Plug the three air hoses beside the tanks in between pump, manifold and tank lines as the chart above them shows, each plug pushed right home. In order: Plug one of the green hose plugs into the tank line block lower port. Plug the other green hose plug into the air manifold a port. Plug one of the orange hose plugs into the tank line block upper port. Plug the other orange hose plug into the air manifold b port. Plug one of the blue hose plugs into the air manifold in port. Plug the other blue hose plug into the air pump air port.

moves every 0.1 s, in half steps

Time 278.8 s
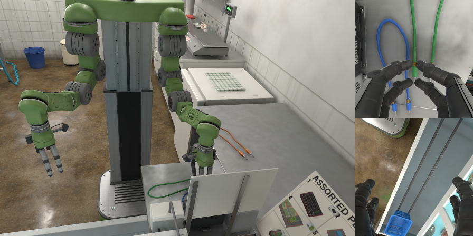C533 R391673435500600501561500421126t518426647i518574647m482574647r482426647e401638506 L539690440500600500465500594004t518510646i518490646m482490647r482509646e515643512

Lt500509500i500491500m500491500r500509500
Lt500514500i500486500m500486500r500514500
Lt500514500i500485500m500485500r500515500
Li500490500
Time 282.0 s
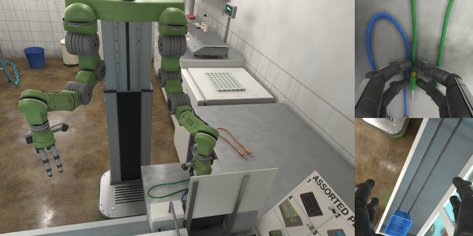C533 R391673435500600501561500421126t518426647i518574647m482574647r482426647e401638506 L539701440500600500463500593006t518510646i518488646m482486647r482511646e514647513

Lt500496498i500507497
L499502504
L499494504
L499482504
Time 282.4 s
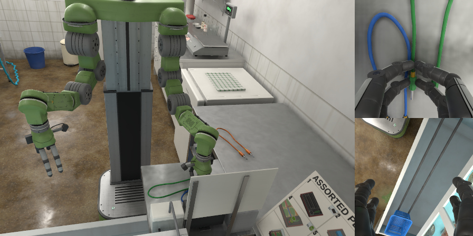C533 R391673435500600501561500421126t518426647i518574647m482574647r482426647e401638506 L538701440500600500463500593000t518507645i518493644m482487647r482510647e514647513

L501464502m500510496r500491496
L501452502
L499452502
L499462502t500501501i500498501m500506498r500494498
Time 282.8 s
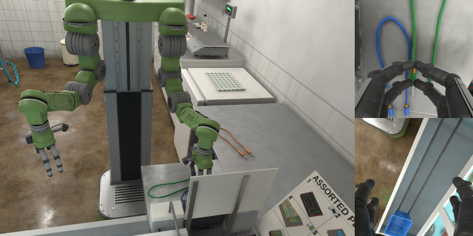C533 R391673435500600501561500421126t518426647i518574647m482574647r482426647e401638506 L539692440500600500463500593000t518507645i518493644m482492645r482505645e514644512

L499478502r500499500
Lt500497499i500503499m500505498r500495498
Lt500500501i500500501m500501500r500501500
Lt500502502i500498502m500498502r500504502
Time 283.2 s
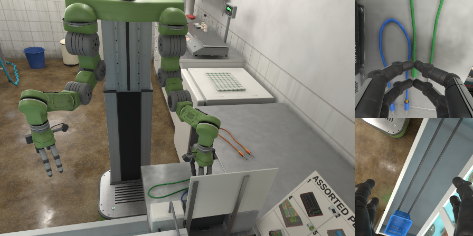C533 R391673435500600501561500421126t518426647i518574647m482574647r482426647e401638506 L538690440500600500463500593000t518507645i518493645m482492645r482506645e514642512

hold
Lt500508500i500493501m500493501r500509501
L501498502t500512500i500488500m500488500r500513500
Lt500516500i500483500m500484500r500517500
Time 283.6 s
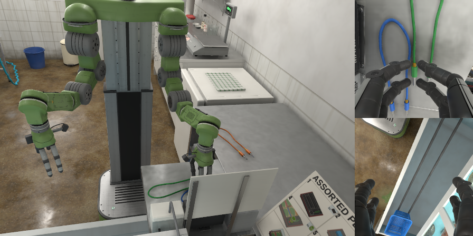C533 R391673435500600501561500421126t518426647i518574647m482574647r482426647e401638506 L538690440500600500463500593009t518513647i518488647m482488647r482512647e514642512

Lt500512500m500487500r500513500
hold
hold
hold
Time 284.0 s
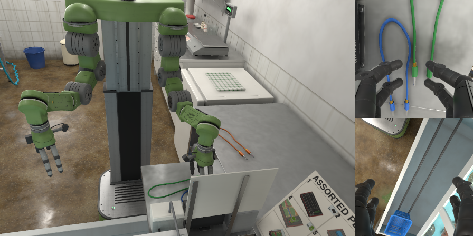C533 R391673435500600501561500421126t518426647i518574647m482574647r482426647e401638506 L538690440500600500463500593039t518527647i518473647m482473647r482527647e514642512

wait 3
L501496502
L501490502
L501488504
hold
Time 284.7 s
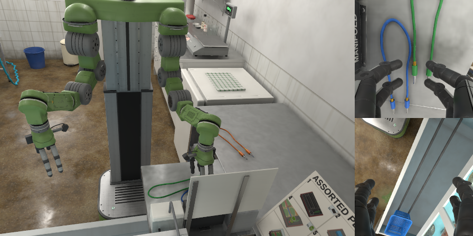C533 R391673435500600501561500421126t518426647i518574647m482574647r482426647e401638506 L539688440500600500463500593039t518527647i518473647m482473647r482527647e515642512

hold
hold
L499514502t500497500i500503500m500503500r500497500
L499530502499498498500t500496499i500506499m500506499r500494499
L497548505t500483495i500524492m500524492r500477492
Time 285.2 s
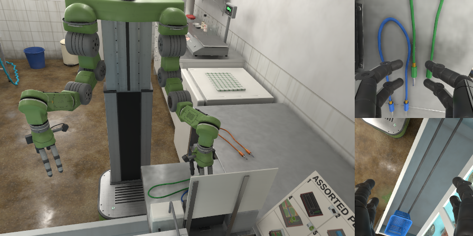C533 R391673435500600501561500421126t518426647i518574647m482574647r482426647e401638506 L539690441500600500463500593036t518526647i518474647m482474647r482526646e514643512

L499556504498498501500t500499500i500502500m500502500r500498500
L499548504t500489497i500515495m500516495r500485495
L501530502t500507503i500490504m500490504r500510504
L499514502t500505502
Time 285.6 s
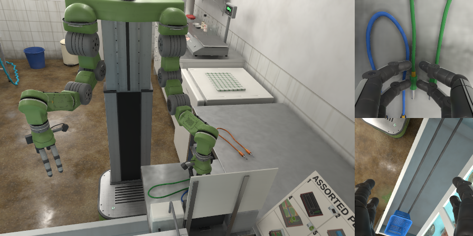C533 R391673435500600501561500421126t518426647i518574647m482574647r482426647e401638506 L538701441500600500462500592012t518516644i518488643m482488644r482512643e514648514

L499502502m500488503
Li500490503
Li500491502m500496500
Li500491502m500499500
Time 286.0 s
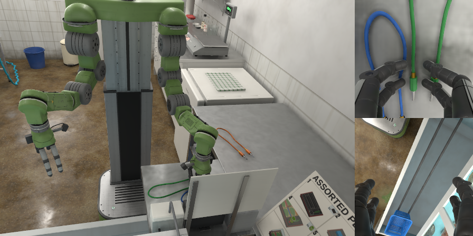C533 R391673435500600501561500421126t518426647i518574647m482574647r482426647e401638506 L538701441500600499462501592025t518523647i518482645m482477646r482522647e514649514

Li500491502
Lt500494500i500500502m500504500r500495500
Li500502501
Lt500494500m500505500r500495500
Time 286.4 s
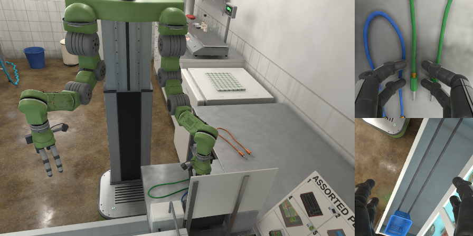C533 R391673435500600501561500421126t518426647i518574647m482574647r482426647e401638506 L538701441500600499462501592021t518518647i518481646m482479646r482520647e514649514

Lt500494500i500503501m500505500r500495500
Lt500494500i500503501m500505500r500495500
Lt500495500i500504501m500505500r500495500
Li500505500m500505500r500494500
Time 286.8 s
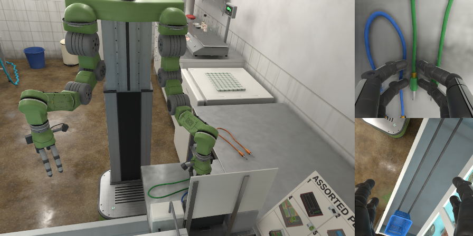C533 R391673435500600501561500421126t518426647i518574647m482574647r482426647e401638506 L538701440500600499462501592013t518511647i518482647m482485646r482514647e514649514

Li500505500m500505500
Li500506500m500501500r500499500
Li500505500m500499500
Lt500498499i500502499m500504499r500495498
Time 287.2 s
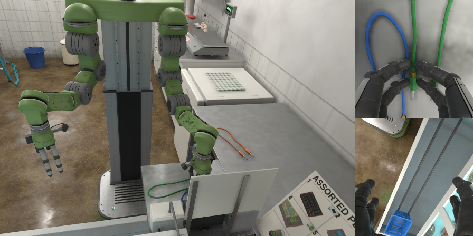C533 R391673435500600501561500421126t518426647i518574647m482574647r482426647e401638506 L538701440500600499462501592008t518510647i518487647m482486647r482513647e514649514

Lt500494498i500507497m500510497r500489496
Lt500494497i500507497m500511496r500489496
hold
Lt500504502i500499502m500504500r500499500
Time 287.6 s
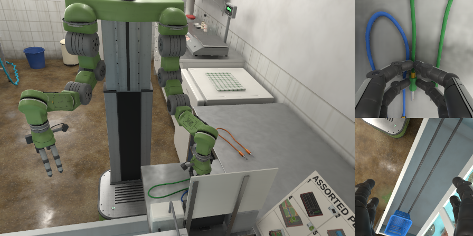C533 R391673435500600501561500421126t518426647i518574647m482574647r482426647e401638506 L538701441500600499462501592000t518505645i518492644m482487647r482511647e514649514

Lm500505500
hold
Lm500506498r500498499
Lt500501500m500507498r500497499
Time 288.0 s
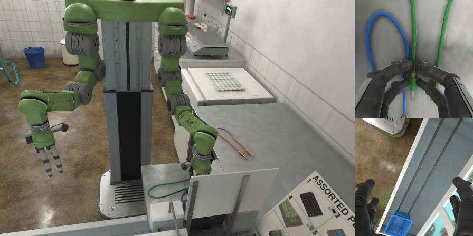C533 R391673435500600501561500421126t518426647i518574647m482574647r482426647e401638506 L538701441500600499462501592003t518509647i518490647m482487648r482512647e514649514

Lm500507498
L499500504m500507498r500496499
L499490504m500508498r500495499
L501474504m500508498
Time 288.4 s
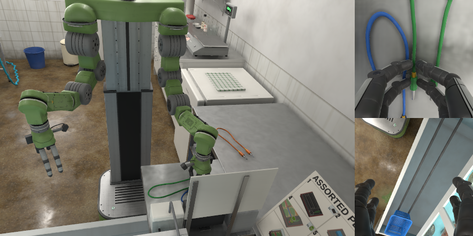C533 R391673435500600501561500421126t518426647i518574647m482574647r482426647e401638506 L538701441500600500462500592004t518510647i518490647m482489647r482512647e514648514

L501458502m500507498r500494498
L499452502m500501500r500499500
L499456502m500497501r500501500
Re499502498 L501468502m500496501e500476494
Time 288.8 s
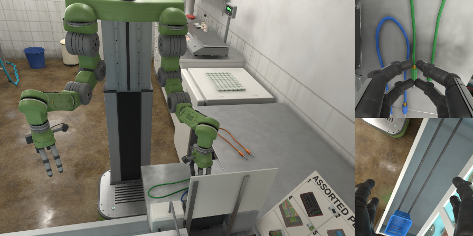C533 R391673435500600501561500421126t518426647i518574647m482574647r482426647e401638506 L538692441500600499462501592004t518510647i518490647m482493646r482509647e514645513

hold
hold
hold
hold
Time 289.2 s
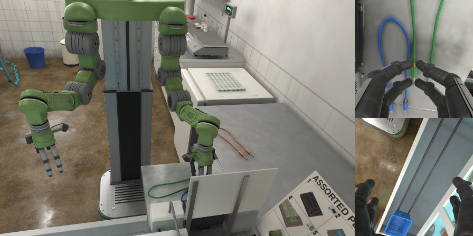C533 R391673435500600501561500421126t518426647i518574647m482574647r482426647e401638506 L538690441500600500462500592004t518510647i518490647m482490647r482509646e514643513

Lt500504500i500495500m500495500r500505500
L499498502t500510500i500490500m500490500r500511500
Lt500515500i500485500m500485500r500516500
Lt500513500i500486500m500486500r500514500
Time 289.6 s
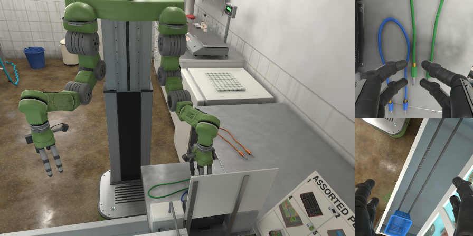C533 R391673435500600501561500421126t518426647i518574647m482574647r482426647e401638506 L538690441500600500462500592022t518520647i518482647m482482647r482519646e514643513

Lm500491500
hold
L501498502
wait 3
L501496502
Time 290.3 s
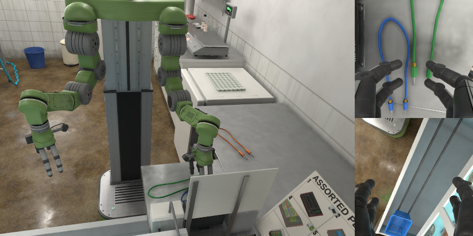C533 R391673435500600501561500421126t518426647i518574647m482574647r482426647e401638506 L538690441500600500462500592039t518527647i518472647m482473647r482527646e514643513

L501490502
L501486502
hold
hold
